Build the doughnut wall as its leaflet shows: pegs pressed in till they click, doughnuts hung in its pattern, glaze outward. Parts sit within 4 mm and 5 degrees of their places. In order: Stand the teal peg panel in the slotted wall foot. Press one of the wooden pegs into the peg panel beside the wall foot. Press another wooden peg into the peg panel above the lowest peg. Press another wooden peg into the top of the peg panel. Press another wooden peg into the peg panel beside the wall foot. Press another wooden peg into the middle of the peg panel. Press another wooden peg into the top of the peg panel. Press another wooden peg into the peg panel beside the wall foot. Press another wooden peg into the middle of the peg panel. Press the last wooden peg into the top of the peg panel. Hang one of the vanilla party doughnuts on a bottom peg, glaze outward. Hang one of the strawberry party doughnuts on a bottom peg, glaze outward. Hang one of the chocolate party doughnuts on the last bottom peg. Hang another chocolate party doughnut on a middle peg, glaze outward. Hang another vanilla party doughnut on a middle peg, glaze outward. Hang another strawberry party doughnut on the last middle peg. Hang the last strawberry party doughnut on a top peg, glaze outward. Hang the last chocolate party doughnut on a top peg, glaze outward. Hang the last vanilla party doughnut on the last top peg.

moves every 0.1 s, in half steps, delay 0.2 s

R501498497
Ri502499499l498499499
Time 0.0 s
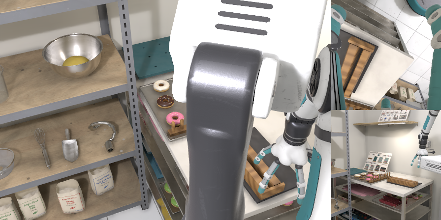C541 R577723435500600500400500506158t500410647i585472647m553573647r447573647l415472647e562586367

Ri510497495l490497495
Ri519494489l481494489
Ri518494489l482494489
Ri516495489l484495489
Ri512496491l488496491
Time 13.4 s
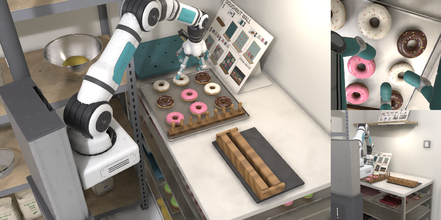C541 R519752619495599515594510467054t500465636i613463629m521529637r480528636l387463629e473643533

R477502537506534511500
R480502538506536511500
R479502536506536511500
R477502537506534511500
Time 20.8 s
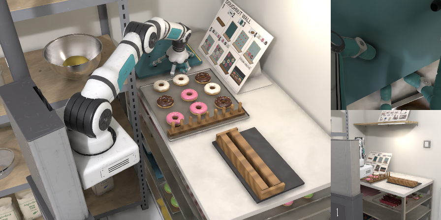C541 R501779654488595530534532412054t500464637i613463629m521529637r480528636l387463629e470675551

R496502500505502502500
R497502499505500502500t500501499
R496500500
Rr499501501
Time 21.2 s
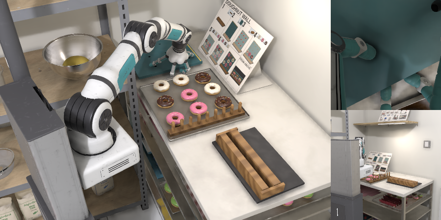C541 R500780654487594533533535412054t500465637i613463629m521529637r480528636l387463629e470674551

hold
hold
Rm498497496
R499498498m497496496
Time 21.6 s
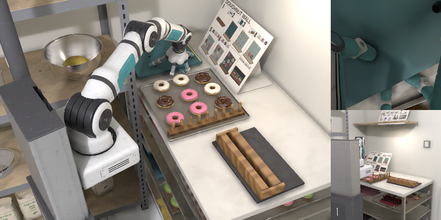C541 R500780654487593534533536413055t500465636i613463629m521529637r480529637l387463629e470674551

Rm500499500r500499500
Rt500510495i498501502m496494499r505492496l502500502
Rt500520489i495501504m492487495r511485491l505501504
Rt500524484i493502506m488482489r513481487l508502507
Rt500520487i494502505
Rt500522482i494502505m491482486r507482487l506502505
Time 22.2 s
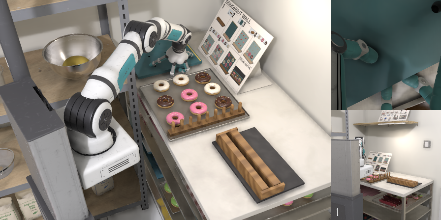C541 R500780655487593534533537413046t500469634i610464632m517526635r484526635l390464632e470674551

Rt500524480i494502505m494484489r504484489l506502505
R498500496500500500500t500524481i494502505m497485491r503485491
Rr502485492l505502504
hold
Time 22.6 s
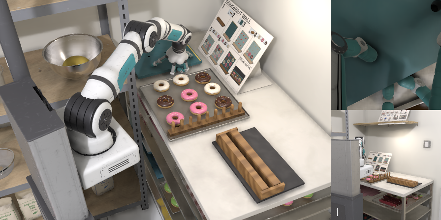C541 R500780655487593535533537413041t500467635i606465635m512523631r488523631l395465636e470674551

Rt500525480m499484492r501485492l505502504
R501496497499500498500
R503494496500498496500i494502504m500484492r500484492
R505488497502498492500
R508480498504496486500
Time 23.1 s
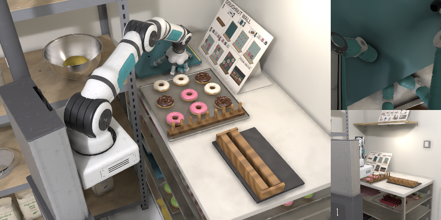C541 R500780655487593535533538414041t500467635i605465636m513523631r488523631l395465636e470673551

R511474499506496481500t500525478i494503504m501483492r499484492
R512472498507496478500
R515466499510494476500i494503504m502483492r498484493
R520456499510492472500
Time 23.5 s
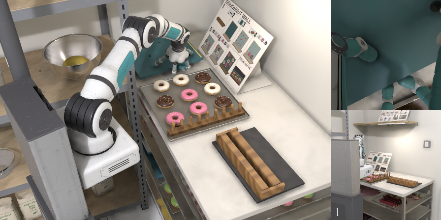C541 R502777655494592538539537416041t500467635i602466638m513523631r487523631l395464636e469669550

R522450499511492469500t500526477i494503504m503483493r497484494
R523446501514490467500
R523448501514490467500t500526476i494503504m504483493r497484494
R522448502514490467500
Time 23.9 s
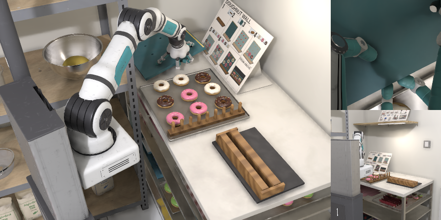C541 R507768656508589545550535421041t500467636i601466639m513522631r487522631l395463636e467660547

R522450502517490468500i494503504m505483493r496484494
R524452503517488468500
R526454502518488470500t500526475m506483493r495484494
R528456501518488470500
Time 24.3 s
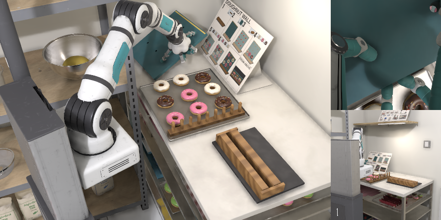C541 R512758657522580556564532430041t500467636i600467639m513523632r486522631l395463636e464651544

R528458501519488472500i494503504m507482493r494484495
R529460503519488472500
R536460504519488472500
R539462502519490472500t500526474m508482493r493485495
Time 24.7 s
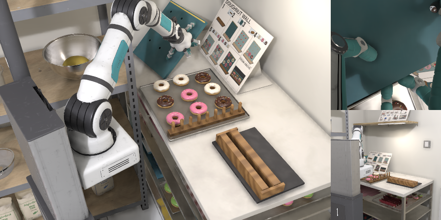C541 R516750659530567568575527440041t500467636i600467639m513522632r486522632l395463636e464646541

R534468500520488474500
R527470504523488474500
R525474505523486474500m509482494r492485496
R525476505524486476500
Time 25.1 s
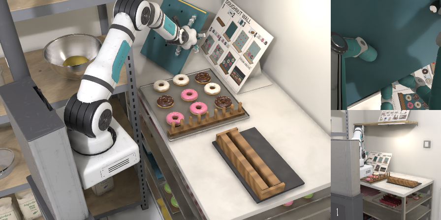C541 R523742661534551579585520451041t500467636i600467639m514522632r485522632l395463636e466645540

R526474506524488476500
R524470507524488476500
R524466507523486479500t500526473i494503504m508482493
R522458507524486481500
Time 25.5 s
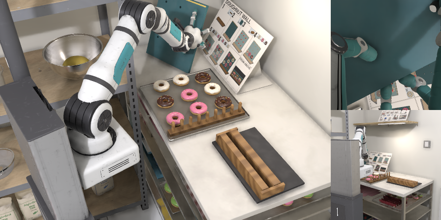C541 R528737663532532589592512463042t500467636i600467639m515522633r484522632l395463636e470648540

R515442503520490487500
R505422502
R501412497t500527471m505485494r492485497
R497420495506500506500
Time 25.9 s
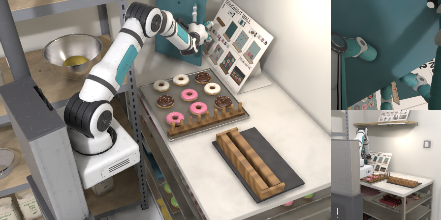C541 R532728665527517595596504472042t500466636i599464639m518520632r485522631l396465637e474651539

R500438496
R501450497
R501466497
R498480496504500507500
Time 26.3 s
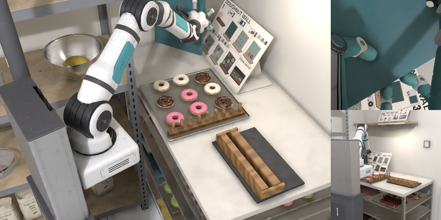C541 R532714665527516595596504472042t500466636i599464639m518520632r485522631l396465637e472643535

R498490496505500509500
hold
R500494496506500506500
R500496496
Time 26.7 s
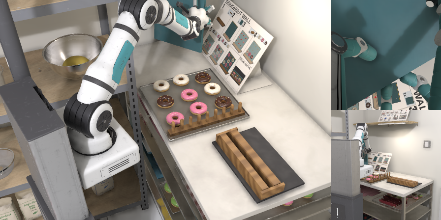C541 R532711665526517595596506472042t500466636i599464639m518520632r485522631l396465637e471641533

hold
R500494484
R505494459503500505500
R510492434501500506500m504486495r491486498
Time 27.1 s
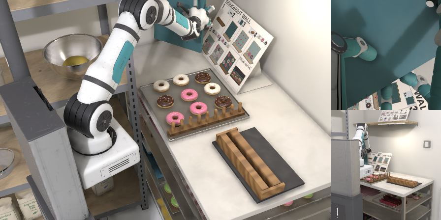C541 R532711665526516595596506473042t500466636i599464639m518520632r485522631l396465637e471641533

R512490416499502507500
R515490406
R515490397500502504500
R519490390
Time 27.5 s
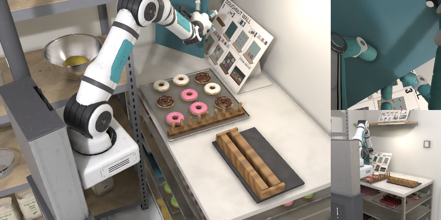C541 R534710650527519594596506471042t500466636i599464639m518521632r485522631l396466637e471635527

R519490386501502506500
R519492386501504506500
R517490387503506505500
R519492386504506507500
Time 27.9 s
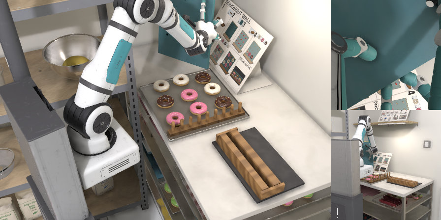C541 R538709627528520594595506470042t500466636i599464639m518521632r485522632l396466637e471626516

R519492386504506507500
R519494386504506507500
R519496386506508506500
R519498386506510506500
